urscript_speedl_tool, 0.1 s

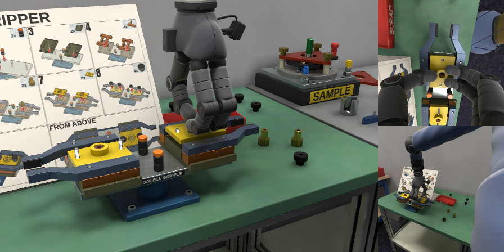R 10 254 631, 0 100 0, 46 0 -89, 14, tips 0 -19 157, 15 17 159, -15 18 160. Camera 362, 0 38 93, 100 0 0

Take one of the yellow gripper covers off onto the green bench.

speedl(in_tool([0.002, 0.000, -0.064, 0.00, 0.00, 0.00]), a=5)
rq_move(255)
set_thumb([0.000, 0.000, 0.000])
set_index([0.000, 0.000, 0.000])
set_middle([0.000, 0.000, 0.000])
